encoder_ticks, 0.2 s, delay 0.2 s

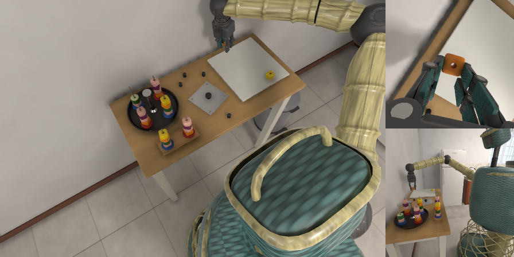R joints 119 27 62 89 -76 -81 -73, 837 -109 99, 13 -17 -98, -78 -62 0, 30. Torso joints 467. Base. Camera 50 148 905, 44 -3 -90, -19 -98 -6
3403,2353,2751,3064,1189,1126,1216,30,467,0,0,2048

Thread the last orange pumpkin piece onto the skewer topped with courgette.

3433,2287,2787,3067,1235,1091,1277,28,467,0,0,2048
